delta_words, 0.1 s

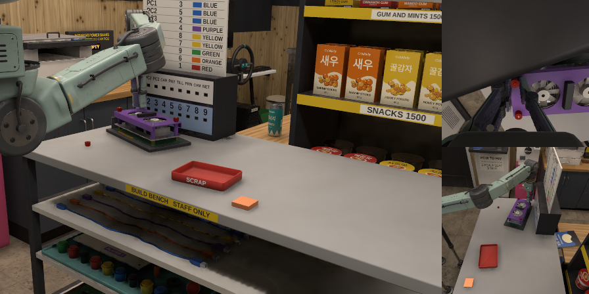R -239 307 1499, 3 100 4, 55 2 -84, 13. Base. Camera 400, 1 29 96, 100 -4 0

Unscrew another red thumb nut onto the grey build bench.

R right 1 away 1 tipnear 1 ccw 31 tipright 1 close 5
